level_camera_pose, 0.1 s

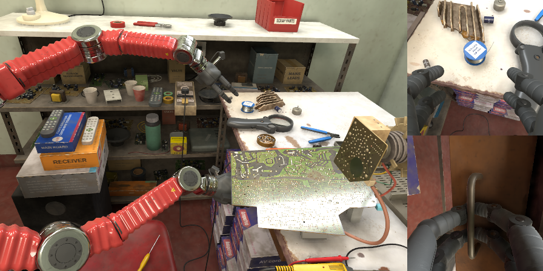R 191 602 634, 92 34 21, 33 -94 8, 0, tips 18 -6 146, 18 3 145, -18 4 144, -18 -5 145. L 111 424 996, 67 70 23, 33 -1 -95, 79, tips 18 48 147, 18 -48 147, -18 -48 146, -18 48 147. Camera 629, 3 53 85, 100 -5 0
R548650409592534521533406508000t500500500i500500500m500500500r500500500 L528606499567570523533499405079t500500500i500500500m500500500r500500500

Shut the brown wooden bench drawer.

R548651408591534522533406508000t500526483i500467476m500468477r500534476 L528606499567570523533499405080m500501500r500499500
